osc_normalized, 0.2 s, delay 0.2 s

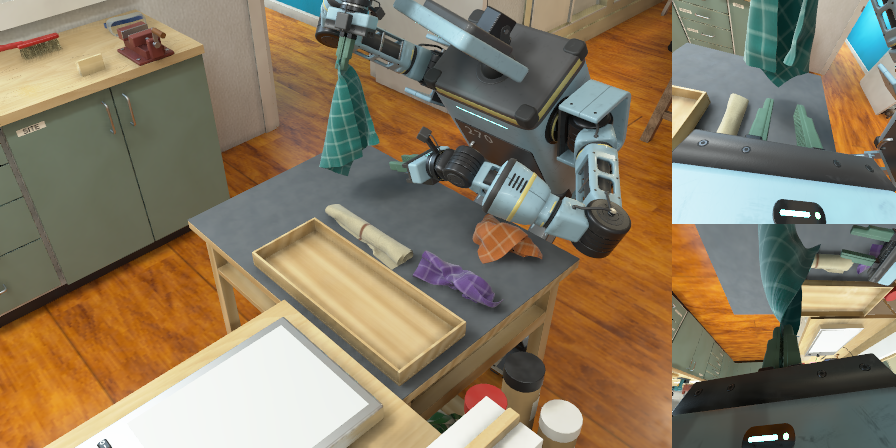R 507 -165 1232, 45 10 -89, -27 96 -3, 2. L 474 -4 1019, -1 -93 -37, -100 1 0, 30. Base. Camera 1425 945 1890, -48 -62 -62, -76 65 -6

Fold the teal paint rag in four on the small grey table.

[0.000, 0.000, 0.000, 0.000, 0.000, 0.000, 0.92, 0.000, 0.000, 0.000, 0.000, 0.000, 0.000, 0.45, 0.000, 0.000, 0.000]
